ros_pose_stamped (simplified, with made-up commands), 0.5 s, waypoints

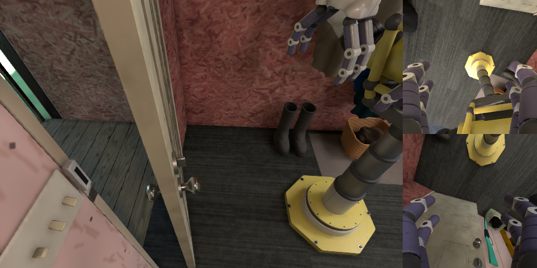R 428 -242 1236, 6 -2 -100, 3 100 -2, 179, tips 29 -103 235, 29 101 235, -29 101 235, -29 -101 235. L 454 111 1231, 0 0 -100, -21 -98 0, 202, tips 29 117 235, 29 -117 234, -29 -117 234, -29 117 234. Camera 1077 154 1620, -30 -60 -74, -88 48 -3
right_pose: {position: {x: 0.4282, y: -0.2421, z: 1.2364}, orientation: {x: 0.015, y: 0.999, z: -0.008, w: 0.028}}
right_gripper: {position: 0.1785}
right_thumb: {thumb_x: 0.0295, thumb_y: -0.1029, thumb_z: 0.2348}
right_index: {index_x: 0.0295, index_y: 0.1012, index_z: 0.2350}
right_middle: {middle_x: -0.0295, middle_y: 0.1012, middle_z: 0.2350}
right_ring: {ring_x: -0.0295, ring_y: -0.1013, ring_z: 0.2350}
left_pose: {position: {x: 0.4543, y: 0.1110, z: 1.2312}, orientation: {x: -0.994, y: 0.106, z: -0.001, w: 0.001}}
left_gripper: {position: 0.2017}
left_thumb: {thumb_x: 0.0295, thumb_y: 0.1169, thumb_z: 0.2345}
left_index: {index_x: 0.0295, index_y: -0.1169, index_z: 0.2345}
left_middle: {middle_x: -0.0295, middle_y: -0.1169, middle_z: 0.2345}
left_ring: {ring_x: -0.0295, ring_y: 0.1169, ring_z: 0.2345}

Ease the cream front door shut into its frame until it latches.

right_pose: {position: {x: 0.5323, y: -0.2302, z: 1.2216}, orientation: {x: -0.281, y: 0.950, z: -0.073, w: 0.113}}
right_gripper: {position: 0.1456}
right_thumb: {thumb_x: 0.0295, thumb_y: -0.0888, thumb_z: 0.2348}
right_index: {index_x: 0.0295, index_y: 0.0798, index_z: 0.2349}
right_middle: {middle_x: -0.0295, middle_y: 0.0798, middle_z: 0.2349}
right_ring: {ring_x: -0.0295, ring_y: -0.0796, ring_z: 0.2349}
left_pose: {position: {x: 0.4540, y: 0.1113, z: 1.2310}, orientation: {x: -0.994, y: 0.106, z: 0.000, w: 0.000}}
